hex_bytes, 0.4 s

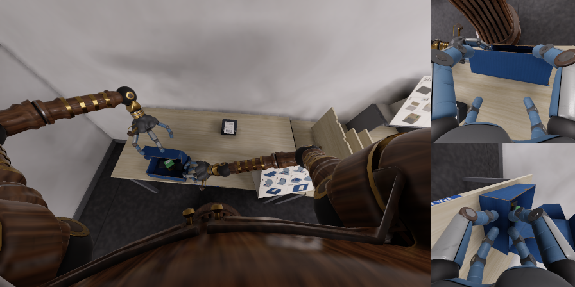R -186 932 311, -85 52 13, -26 -61 75, 36, tips 0 -28 179, 27 0 179, 1 27 179, -27 0 179. L -333 714 404, 27 88 -39, -77 -5 -63, 159, tips 0 89 179, 88 0 179, 0 -89 179, -89 0 179. Base. Camera 1010, 0 87 49, 100 0 0

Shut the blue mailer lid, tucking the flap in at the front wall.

800800800800800800E468008008008008008008008008008008008007C07FD8578328067FA52F80079A80073F8007FF8008C37FF8B38007FF800800800
